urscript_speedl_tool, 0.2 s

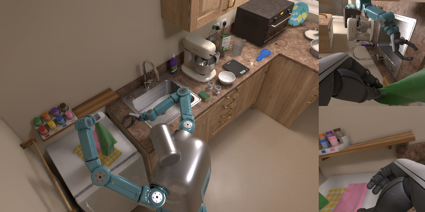R -339 1358 1018, -70 53 -48, -59 -5 80, 41, tips 15 19 124, 21 75 125, 4 75 125. L -454 1087 869, -44 75 50, -75 0 -66, 0, tips 15 -45 125, 25 -50 126, 4 -51 126. Base. Camera 2399, -5 75 66, 100 6 0

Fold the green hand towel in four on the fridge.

speedl(in_tool([0.021, 0.033, 0.055, 0.28, 0.02, -0.12]), a=5) # right
rq_move(147) # right
set_thumb([0.000, 0.000, 0.000]) # right
set_index([0.000, 0.000, 0.000]) # right
set_middle([0.000, 0.000, 0.000]) # right
speedl(in_tool([0.000, 0.000, 0.000, 0.00, 0.00, 0.00]), a=5) # left
rq_move(255) # left
set_thumb([0.000, 0.000, 0.000]) # left
set_index([0.000, 0.000, 0.000]) # left
set_middle([0.000, 0.000, 0.000]) # left
set_base([0.000, 0.000, 0.00])
